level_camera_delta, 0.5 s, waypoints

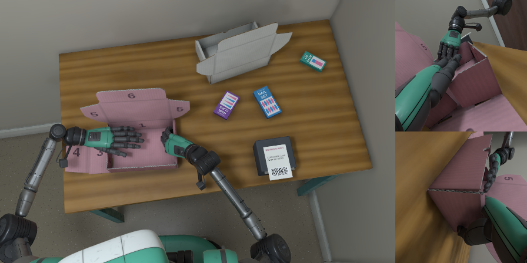R -74 1279 399, 1 71 70, -100 1 2, 5, tips 12 46 121, 21 66 124, 4 67 123, -13 67 121, -28 71 109. L -277 1300 355, 47 87 -11, -88 47 -8, 29, tips 56 -104 74, 27 -143 97, 5 -153 102, -18 -145 97, -40 -123 85. Base. Camera 2111, 0 95 31, 100 0 0

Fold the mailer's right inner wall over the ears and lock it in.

R497515500501498501495t509531481i499485495m500496498r501496499l500501500 L500501501499500500499t499500500i500500500m500500500r500500500l500500501 B500500500
